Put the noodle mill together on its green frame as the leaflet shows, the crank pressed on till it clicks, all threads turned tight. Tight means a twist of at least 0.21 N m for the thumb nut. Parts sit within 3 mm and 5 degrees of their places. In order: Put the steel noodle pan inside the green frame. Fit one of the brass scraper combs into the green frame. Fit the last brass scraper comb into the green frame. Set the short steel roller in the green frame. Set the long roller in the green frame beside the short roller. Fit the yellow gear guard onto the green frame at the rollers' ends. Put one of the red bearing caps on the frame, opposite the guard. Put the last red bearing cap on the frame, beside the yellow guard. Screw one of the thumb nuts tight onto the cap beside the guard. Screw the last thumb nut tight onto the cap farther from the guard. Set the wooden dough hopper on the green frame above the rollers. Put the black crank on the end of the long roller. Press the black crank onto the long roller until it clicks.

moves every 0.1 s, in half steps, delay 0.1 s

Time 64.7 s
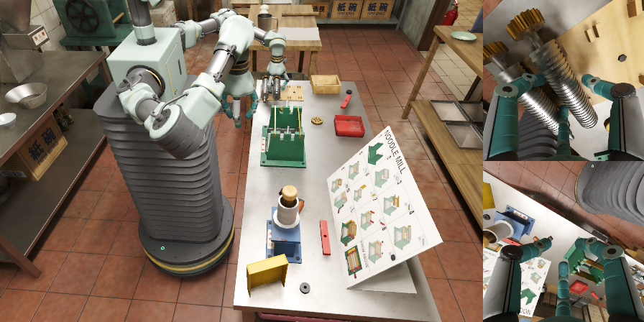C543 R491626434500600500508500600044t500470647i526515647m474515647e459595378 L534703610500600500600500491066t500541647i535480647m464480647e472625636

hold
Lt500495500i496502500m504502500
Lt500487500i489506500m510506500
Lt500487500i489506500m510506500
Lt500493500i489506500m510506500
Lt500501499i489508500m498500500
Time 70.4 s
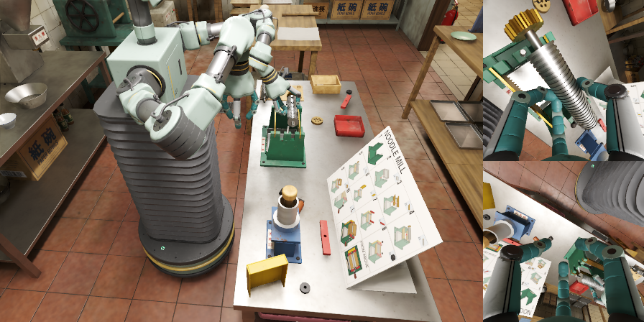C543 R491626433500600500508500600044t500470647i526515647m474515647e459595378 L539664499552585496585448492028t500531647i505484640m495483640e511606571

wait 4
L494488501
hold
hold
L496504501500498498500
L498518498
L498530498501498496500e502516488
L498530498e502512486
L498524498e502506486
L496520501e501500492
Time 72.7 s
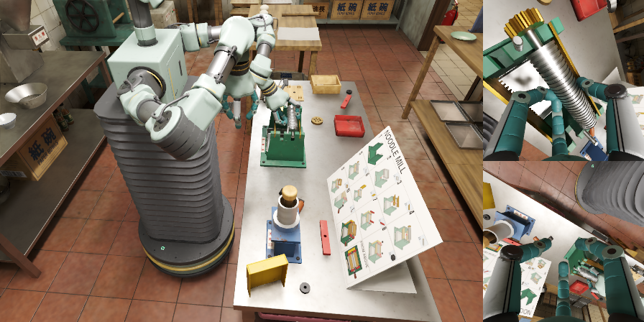C543 R491626433500600500508500600044t500470647i526515647m474515647e459595378 L540675498554584497584446492028t500531647i506484640m495483640e511610568

L494496503t500483494i491509494m508509495
Lt500499500i499500500m501500500
L492498503t500501500i501500500m499500500
L492498503t500504500i501501499m498501499
L495506505t500505500i508499501m492499501
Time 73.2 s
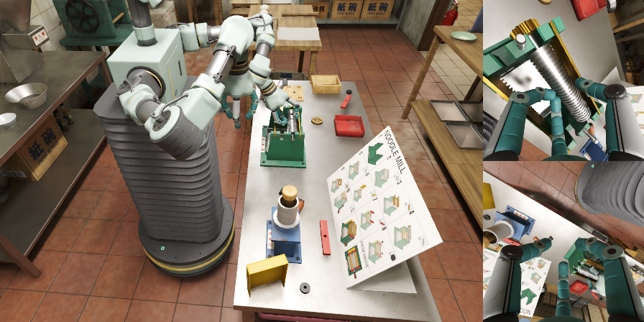C543 R491626433500600500508500600044t500470647i526515647m474515647e459595378 L539675498554584497584446493031t500529647i507480642m494481641e511610568

L492506503t500502500i512496503m488496504
Li516500505m484500505
L490500503t500499500i516501505m484501505
L490498503i510503503m489503503
L490496503i506501501m493501502
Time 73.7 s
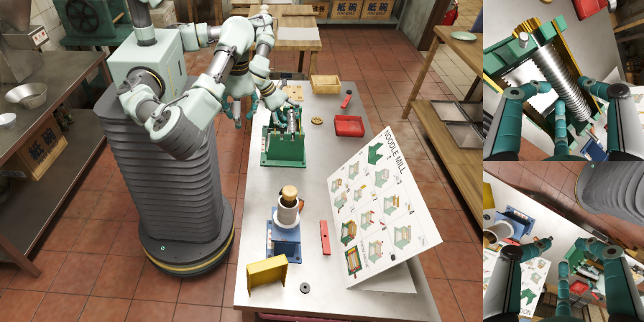C543 R491626433500600500508500600044t500470647i526515647m474515647e459595378 L538675498554584497584446493046t500534647i523481646m478481645e511611568

Li502501500m497501500
Lm499501500
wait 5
L498498502
hold
hold
L498472502
L497446505t500504500i503499500m497498500
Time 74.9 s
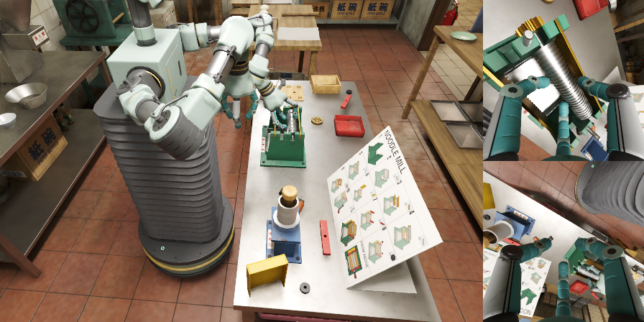C543 R491626433500600500508500600044t500470647i526515647m474515647e459595378 L537675498554584497584446493050t500533647i528483647m471484647e511610568

L495412519500500502500t500508500i507496500m493496500
L492396540
L485410575501500506500
L480436608499500508500
L477470633500500514500
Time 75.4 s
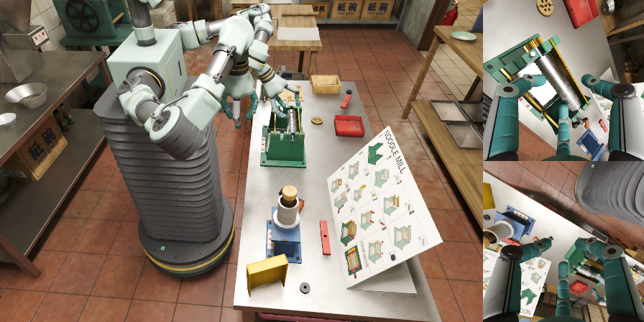C543 R491626433500600500508500600044t500470647i526515647m474515647e459595378 L537663501553585497584447493064t500540647i534480647m465480647e509601574

L477494645500500516500
L475510647501500520500
L475520645501500522500
L475528643501498522500e436522629
L475534643501498522500
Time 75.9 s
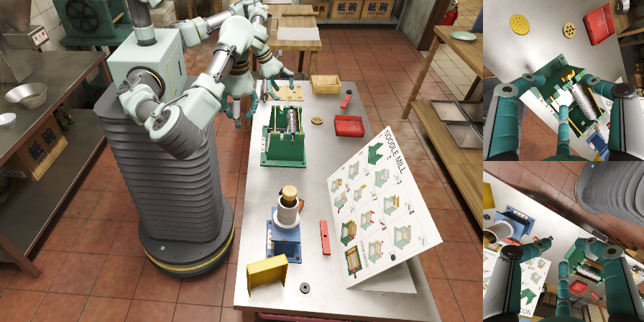C543 R491626434500600500508500600044t500470647i526515647m474515647e459595378 L532659529544590497590456492066t500541647i535479647m464480647e501601601

L475538641501500522500
L475542641501500522500
L475544641501500522500
L476544639501500522500
L476546639503500522500
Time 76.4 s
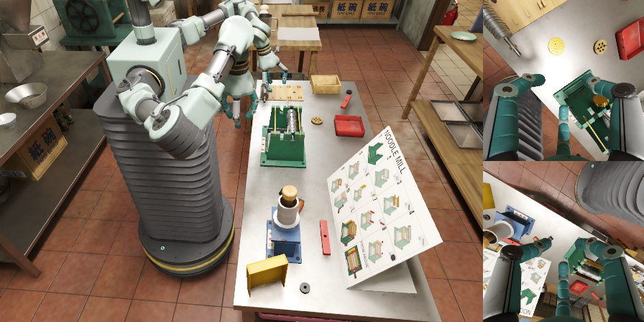C543 R491626434500600500508500600044t500470647i526515647m474515647e459595378 L528667557530595498595470493066t500541647i535479647m464480647e486606624

L476548637503500522500
L476550637501500522500
L478552637501500522500
L478552635501500522500
L479552631503500522500
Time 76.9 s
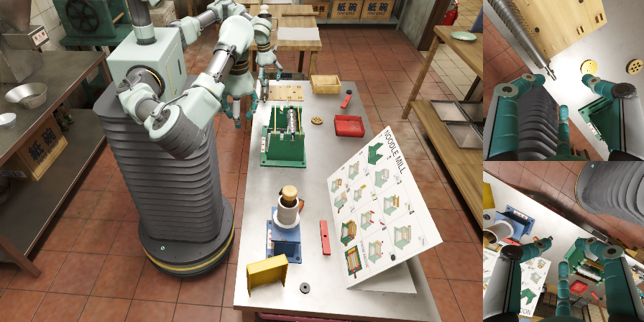C543 R491626434500600500508500600044t500470647i526515647m474515647e459595378 L523677584515599498599485492066t500541647i535479647m464480647e469612638

L479548616503500520500
L483540602502500516500
L486532579502500512500
L488522558501500508500
L493512533
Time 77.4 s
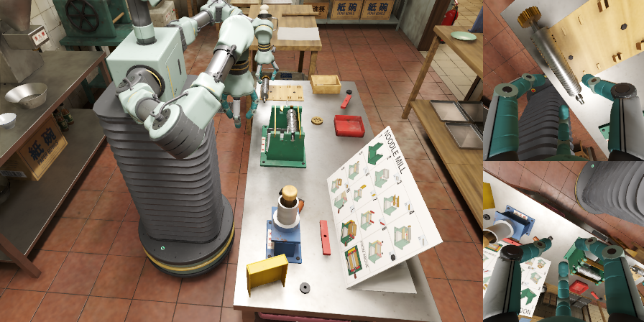C543 R491626434500600500508500600044t500470647i526515647m474515647e459595378 L519687606502600499600498492066t500541647i535479647m464480647e459616644

hold
L497500505
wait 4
L497496496
hold
hold
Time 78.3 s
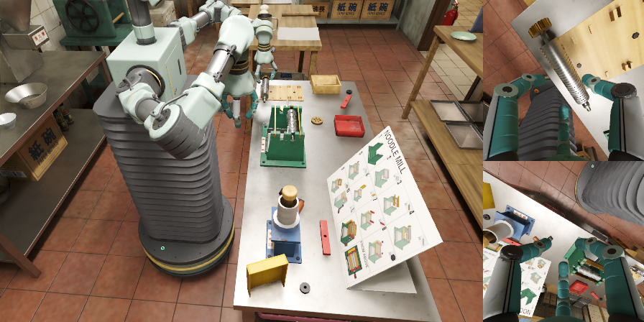C543 R491626434500600500508500600044t500470647i526515647m474515647e459595378 L519689611500600500600500492066t500541647i535479647m464480647e458617645

hold
hold
L498498498
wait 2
L500518498
L502538498
L502556498500498502500e521512491
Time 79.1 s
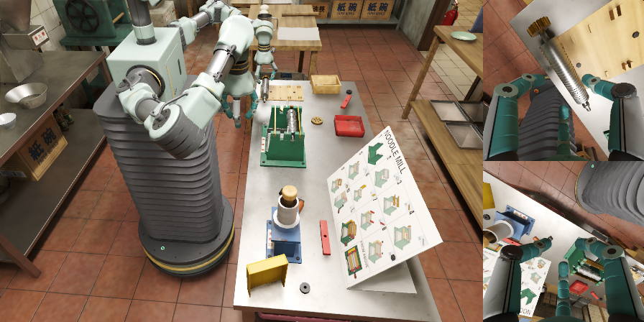C543 R491626434500600500508500600044t500470647i526515647m474515647e459595378 L519690610500600500600499492066t500541647i535479647m464480647e458617644

L500560500e523512491
L498560500
L498554500
L498536498
hold
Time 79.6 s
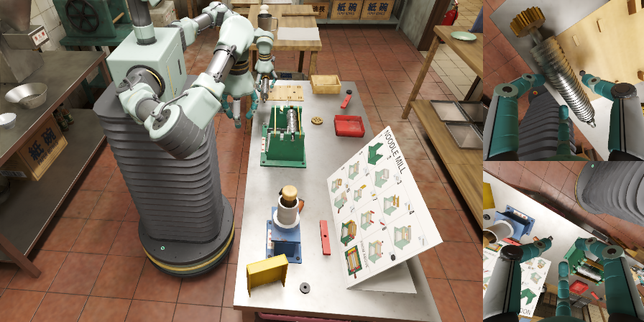C543 R491626434500600500508500600044t500470647i526515647m474515647e459595378 L519702610499600500600501493066t500541647i535479647m464480647e461619643

L498504498
hold
hold
Lt500495500i496503500m504502500
Lt500487500i489506500m511506500
Lt500487500i489506500m511506500
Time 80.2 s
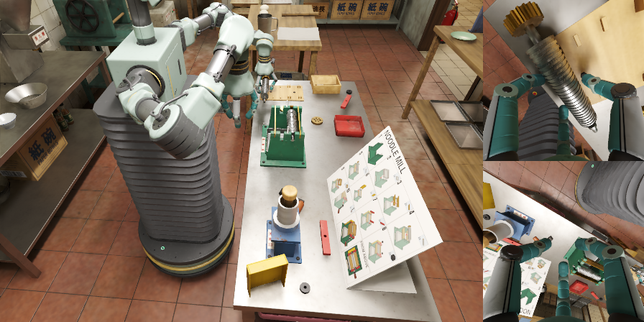C543 R491626434500600500508500600044t500470647i526515647m474515647e459595378 L519703610500600500600500493066t500541647i535479647m464480647e461620643

Lt500490500i489507500m511506500
Lt500501499i501501499m512508499
Lt500495498i498503499m507506499
Lt500478492i480514490m518513490
Lt500463483i463523476m531522477
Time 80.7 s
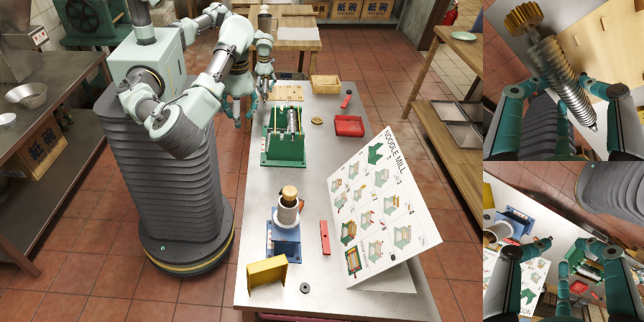C543 R491626434500600500508500600044t500470647i526515647m474515647e459595378 L519703610500600500600500493047t500536648i527483647m477484648e461620643

Lt500454473i457528463m540528463
Lt500454472i469527471m530527471
Li483527481m518527480
Lt500455474i485528482m517528481
Lm516528481
Lt500455473i486529482m515529481
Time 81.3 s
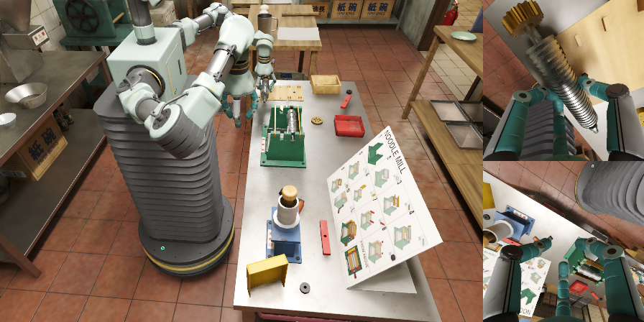C543 R491626434500600500508500600044t500470647i526515647m474515647e459595378 L519704610499600500600501493027t500534647i505486640m494486640e461620643

hold
Li488530482m514530481
R500502500t500505500i496498500m504498500 L500490498m513530482
R511516506504500499500t500506500 L500468498t500454472i489531483m512531482
R529536518508502499500t500506500i496498500m504498500 L501440494i490532484m511531483
R549560529516504496500t500506500i496497500m504497500 L503406477
R564580537523506494500t500506500i496497500m504497500 L503382455i492532483m510531483
R573594542533508493500t500506500i496497500m504497500 L503368425t500453471i493531484m509531483
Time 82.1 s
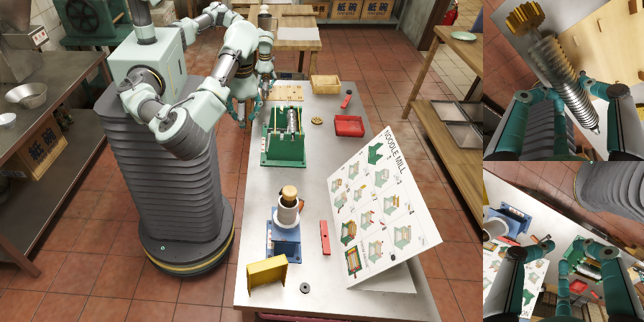C543 R495630437500600503509497600032t500477647i521512647m479512647e462599379 L519699610499600500600501493026t500535647i505487641m493488641e461619643

R578602545541508492500t500506500i495498500m505498500 L506374402t500453474i476523473m525523473
R582604548545510491500t500506500i495498500m505498500 L507388384
R582604548549510491500t500506500i495498500m505498500 L509406373e574458453
R582602548549512491500t500506500i495497500m505497500 L509420369e581460443
R578600547549510491500t500506500i495497500m505497500 L510428365e585462435
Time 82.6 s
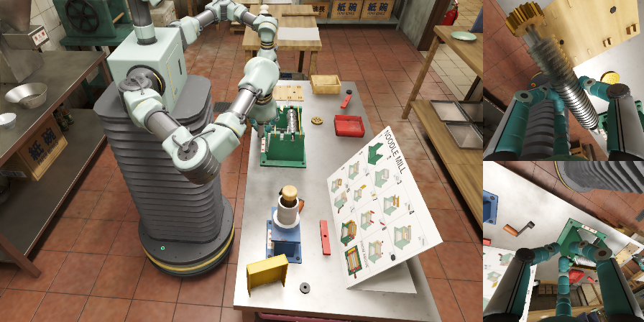C543 R511649447505596528514472595016t500487647i515509647m485509647e466620379 L521678592499600500600501493026t500534647i505487640m494487641e468612639

R571590542545510493500t500506500i495497500m505497500 L508434361e590466424
R562578535538508494500t500506500i495497500m505497500 L509438359e591468416
R547560527530506496500i495497500m505497500 L509444357e589468408
R534544521519504495500t500502499i495497499m505497499 L511448357e586468400
R518526513t500503498i496498498m504498498 L511450357e581470395
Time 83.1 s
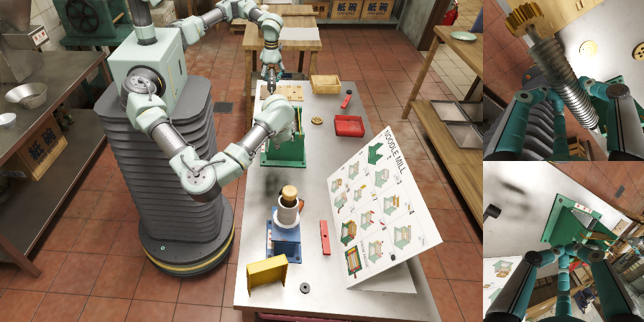C543 R525667456511584553517446582001t500494648i508505648m492505648e466639382 L523667566499600500600501493026t500534647i505487640m494487641e485605625

Rt500506497i494496496m506496496 L511454355e578474385
L509458355e571478382
L510460353e566480375
L510464353e559482370
L510468353e551482367
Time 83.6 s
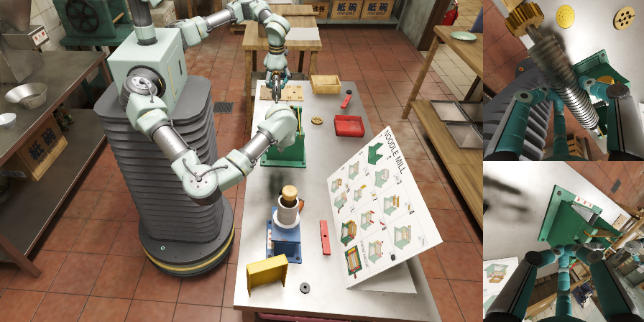C543 R528670457513581557517442579000t500495647i507505647m493505647e466643384 L526661538499600500600501493026t500534647i505486640m494487641e500601603

L509474357e544488362
L510480361499500496500e534490365
Rt500504497i496497497m504497497 L508488375e526496377
L506496392e519504394
L504504420e512508419
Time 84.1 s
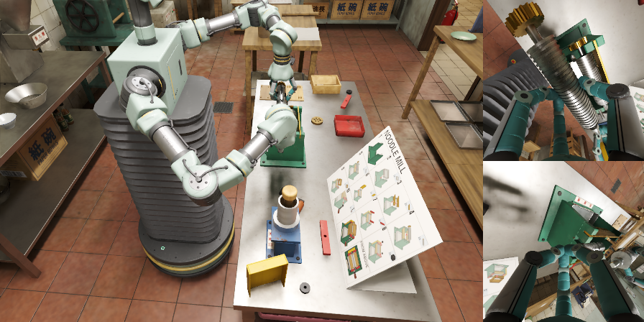C543 R528670457513581557517442579000t500495647i507505647m493505647e466643384 L529658512499600500600501493026t500534647i505486640m494487641e508598577

Rt500504498 L502508447e508514446
L500506474e505510467
Le502506486
hold
Ri496498498m504498498
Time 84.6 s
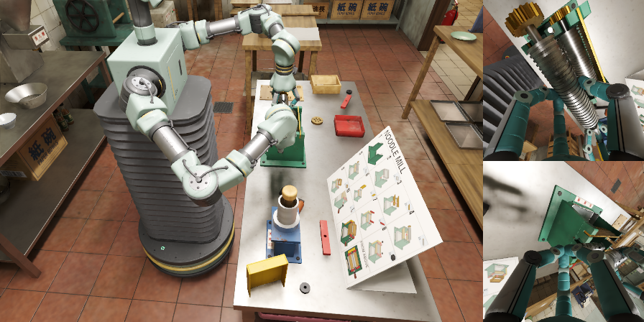C543 R528670457513581557517441579000t500494647i507505646m493505646e466643384 L530661498500600500600500493026t500534647i505486640m494487641e510601566

hold
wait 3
L497486505
L497486507
hold
hold
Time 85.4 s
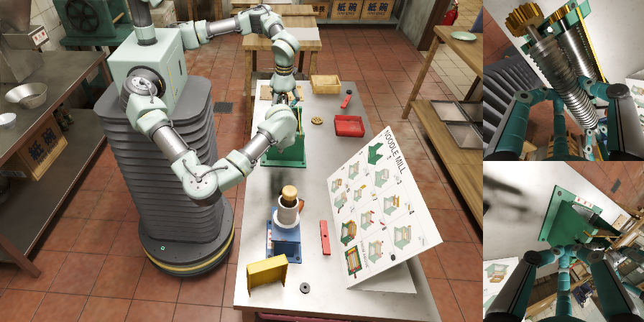C543 R528670457513581557517441579000t500494647i507505647m493505647e466643384 L530661498500600500600500493026t500534647i505486640m494487641e510601566

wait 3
Rt500503498
hold
hold
R498502512 L492500501498502498500
R497508523 L490512501496502499500
R497512531 L490524501492502499500
R497512535 L492526503490500499500
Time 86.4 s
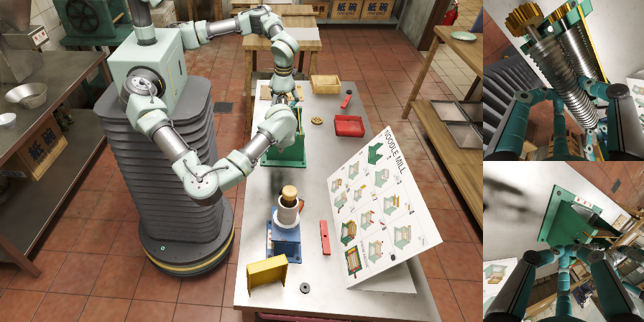C543 R528671459513581557517441579000t500494646i507505647m493505647e466644384 L529663498500600499600500492026t500534647i505486640m494487641e510602567

R497510535502502500500 L495522505490500499500
R497506535 L494518503490500499500
R497498531 L494514503492500499500
R498492525500500500500 L496512503492500499500
R498490516 L497506505
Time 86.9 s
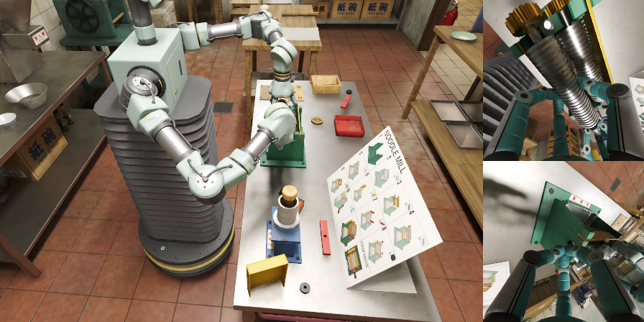C543 R528673464513581558518441579000t500494646i507505647m493505647e469646387 L529669498499600493600500492026t500534647i505486640m494487641e511608571

hold
L496492503498500498500
hold
hold
hold
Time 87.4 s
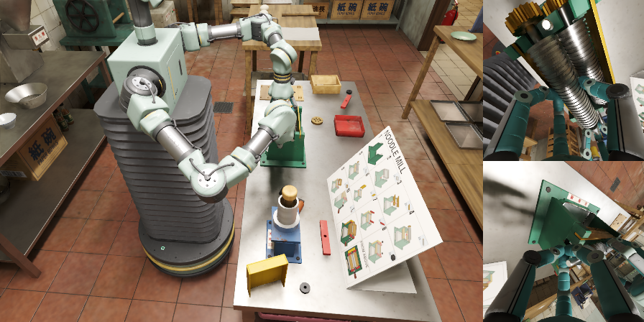C543 R528673466513581558518441579000t500494646i507505647m493505647e470646388 L529671498499600490600500492026t500534647i505486640m494487641e511611572

hold
L496496503t500458477i478520477m524519477
Lt500471488i490511491m511511491
L496496503t500492497i512499503m489498503
Lt500499499i521493506m480493506
Li524493506m477493505
Li521494505m482499504
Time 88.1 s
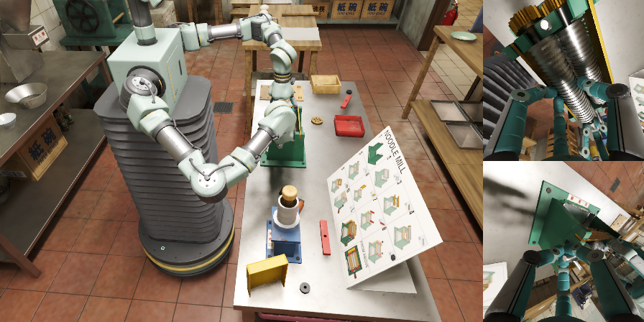C543 R528673466512581557518441579000t500494647i508503647m492504647e470646388 L529671498500599490600499492032t500532646i513485643m486484643e511611572

Rt500505498 Li519496504m492502501
Rt500520489i477491484m524490483 Li518498503m498503500
Rt500533476i463483465m539483463 Lt500505501i521497503m498499500
Rt500540466i457479450m545479449 L495506507i520496503
Ri458480451 L495506507i518496502
